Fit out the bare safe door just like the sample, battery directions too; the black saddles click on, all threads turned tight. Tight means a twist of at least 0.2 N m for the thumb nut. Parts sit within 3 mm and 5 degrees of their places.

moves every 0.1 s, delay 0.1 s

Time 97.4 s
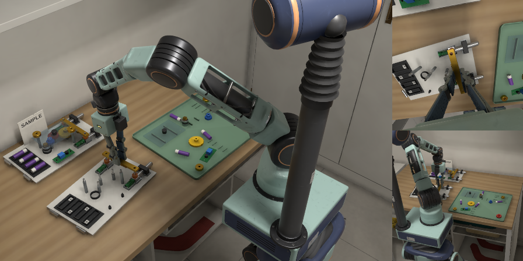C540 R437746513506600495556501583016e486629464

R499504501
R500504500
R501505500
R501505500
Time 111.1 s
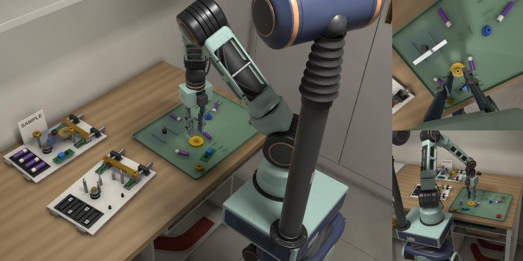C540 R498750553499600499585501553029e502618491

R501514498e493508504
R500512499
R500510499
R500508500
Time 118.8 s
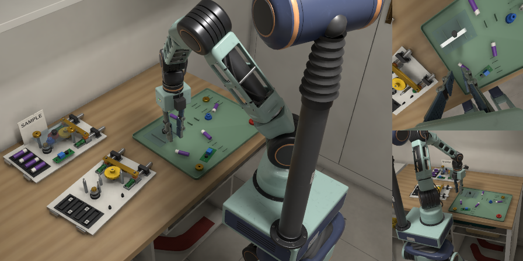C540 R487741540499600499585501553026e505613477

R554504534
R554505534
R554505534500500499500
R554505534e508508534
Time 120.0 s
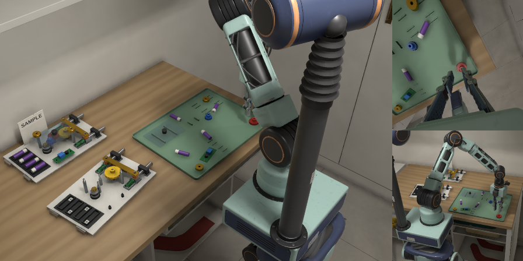C540 R551749581499600499585501552026e522623521

hold
hold
hold
hold
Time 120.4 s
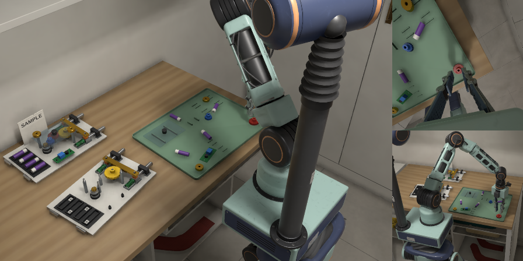C540 R551749582500600499585501552026e522624521

hold
hold
R501506500
R503513500
R502515500500500501500
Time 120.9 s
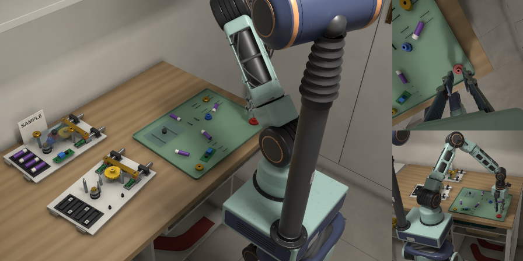C540 R552752582500600499585501552026e522625522

R500513500
R500510500
R500507500
R500503501
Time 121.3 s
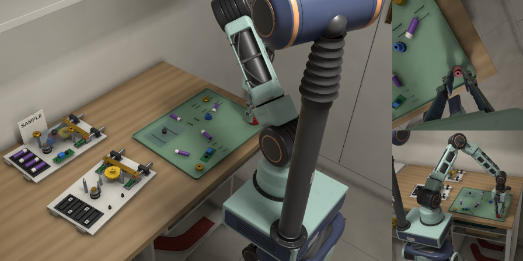C540 R552757582499600499585501552026e523627525

hold
R500500500
hold
R500500500500500500482
hold
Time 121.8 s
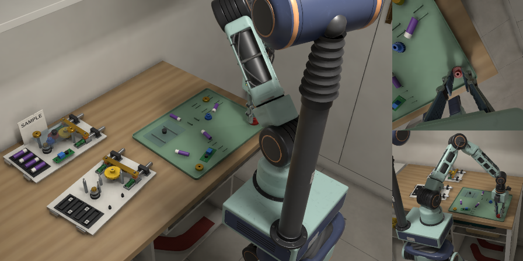C540 R552757582499600499585501552025e523627525

hold
hold
hold
hold
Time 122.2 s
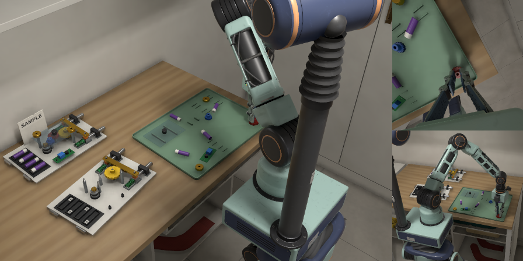C540 R552757582499600499585501552015e523627525

R500498500
R500491500
R496483497
R480477488e489484476
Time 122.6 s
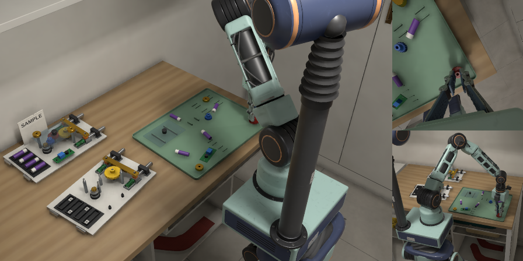C540 R551753582499600500585501552015e523625523

R463476477e482480464
R453482470500500499500e480481460
R449489468e482484461
R448493468e484488463
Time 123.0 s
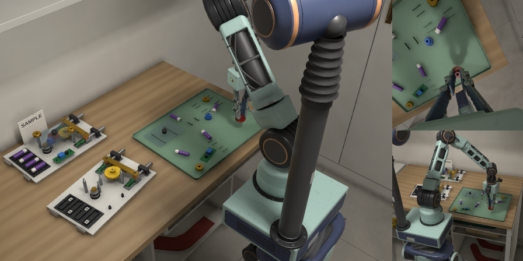C540 R532745569500600500585500552015e515616506

R449495468e485491465
R447495467e487492466
R448495468e489494467
R448496468e490496468
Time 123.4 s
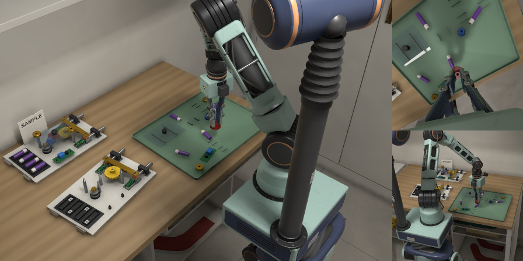C540 R509742555500600500585500552015e509613490

R448495467500499501500e490497469
R448495468
R448495468
R448495468
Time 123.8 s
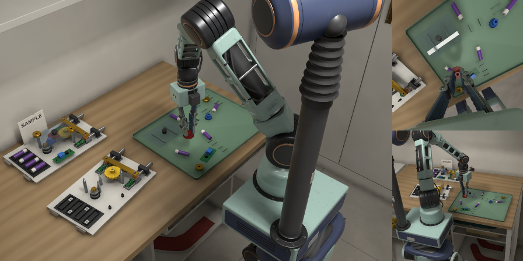C540 R486740540500600500585500553015e505612476

R448495469
R448495468e488508475
R448495468
R448495468
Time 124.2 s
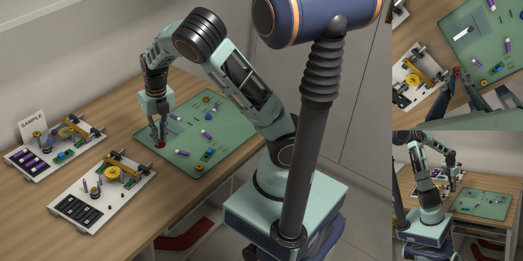C540 R463738525500600500585500553015e500615465

R448495468
R448496468
R448496468e484516481
R447500468e482520482
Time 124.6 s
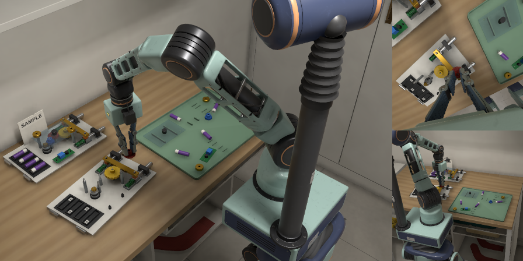C540 R440736510500600500585500553015e493622456

R451505470e483521487
R464510478
R481513488
R493509496
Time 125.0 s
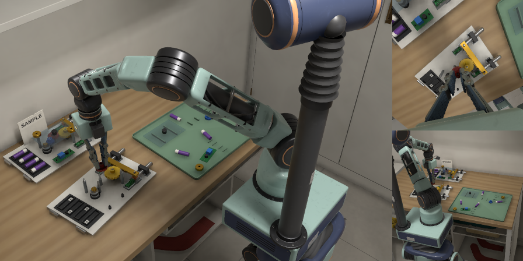C540 R424740500500600500585500553015e486630452

R499503500500500501500
R500500501
hold
hold
hold
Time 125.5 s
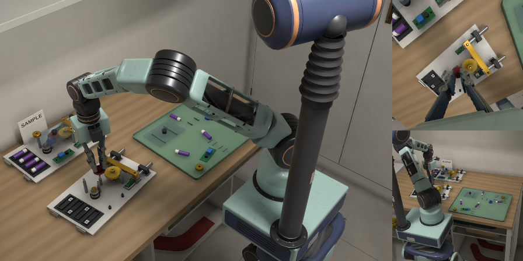C540 R424740500499600500585501553015e486630452

hold
R500501500
R500502500
R500504500
R499504499
R499504499
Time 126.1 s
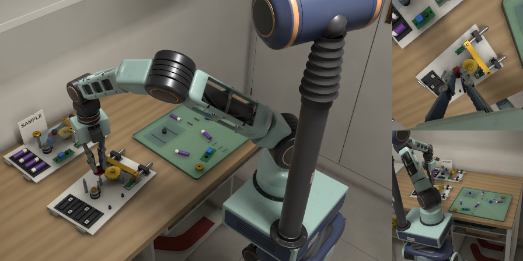C540 R424742500499600500585501553015e486631452

R499504499
R500504499
R500505500
R500506500
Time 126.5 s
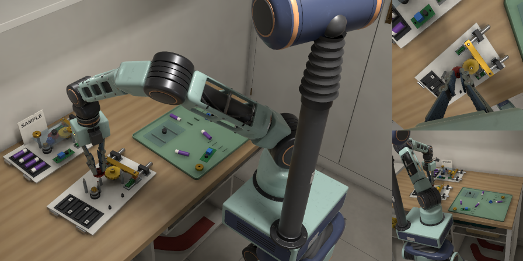C540 R423743500499600500585501553015e485632452

R500506500
R500506500
R500505500
R500505500
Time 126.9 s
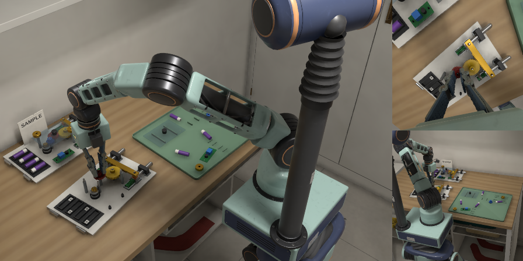C540 R423746500499600500585501553015e484633453

R500505500
R500506500
R500506500
R500504500
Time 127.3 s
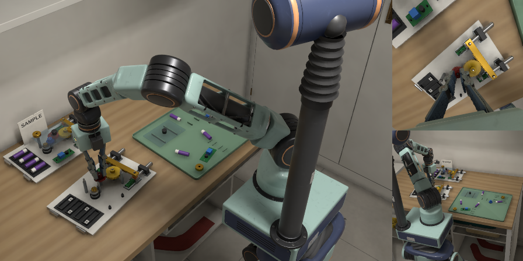C540 R423749500499600499585501553015e483634453

hold
hold
R500500500
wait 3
R500500500500500500511
hold
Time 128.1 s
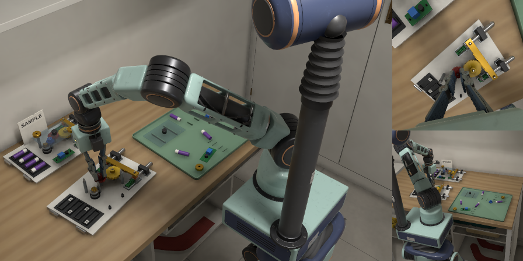C540 R423749500499600500585501553015e483634453

hold
hold
R500497500
R500490501
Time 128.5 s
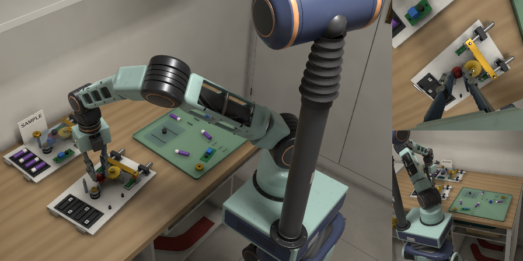C540 R423748500499600500585501553026e484634453

R506483506
R519479519
R532482532
R539491540499499499500
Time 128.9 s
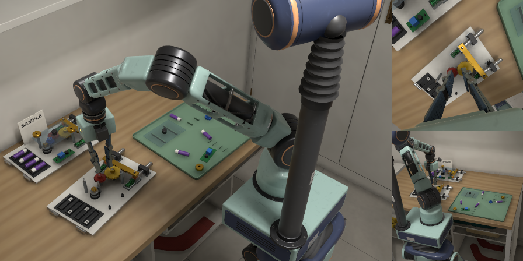C540 R431740508499600500585501553026e488627457

R541499542e508489521
R542503543e506492521
R543504544e506493524
R542504542e506495526
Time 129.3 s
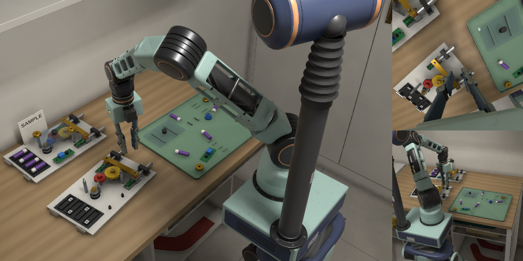C540 R450741527499600499584501554026e492623467

R541504542e506497526
R541503542e506499528
R542504543e506500529
R542504543500499500500e506502531
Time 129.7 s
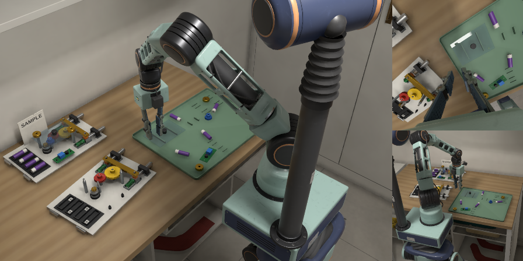C540 R468743546499600499584501554026e495622480

R543504543
R542504543
R542503543
R542503543
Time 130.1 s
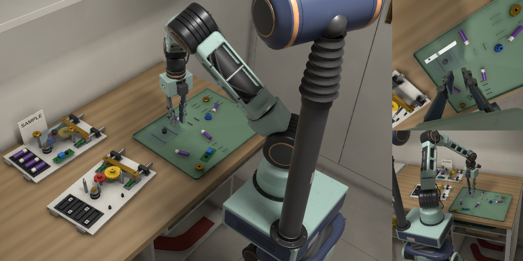C540 R487744566499600499584502555026e499624496

R541505542e508511533
R542506543e508514534
R538507538
R527509528
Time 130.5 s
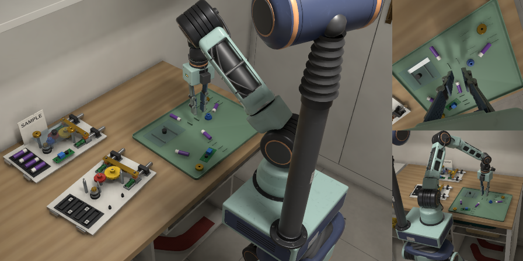C540 R504747584499600499584502555026e503629511

R516508516
R506504507
R501501501
hold
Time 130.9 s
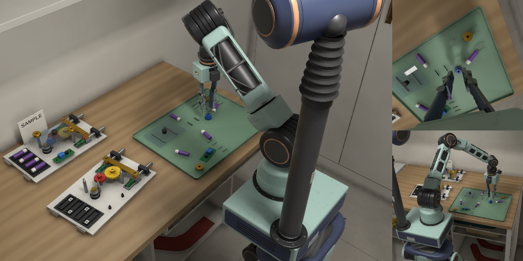C540 R509749588499600499584501554026e505631516

hold
hold
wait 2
R502506499
R503513498
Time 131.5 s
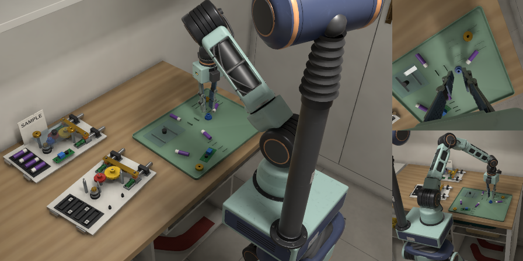C540 R509749588499600499584501555026e505632516

R503514499
R501512499
R500509500
R500507500
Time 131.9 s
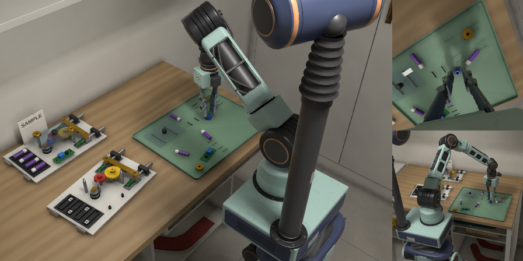C540 R510755588499600499584501554026e504634518

R500504500
hold
hold
R500500500500500500482
hold
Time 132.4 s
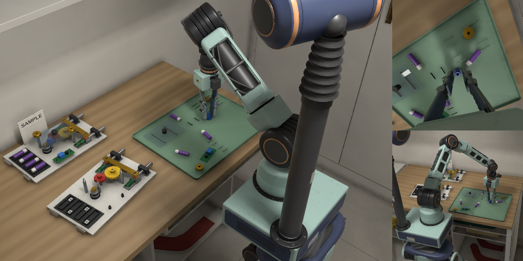C540 R510757588499600499584501554026e504634518

hold
hold
hold
hold
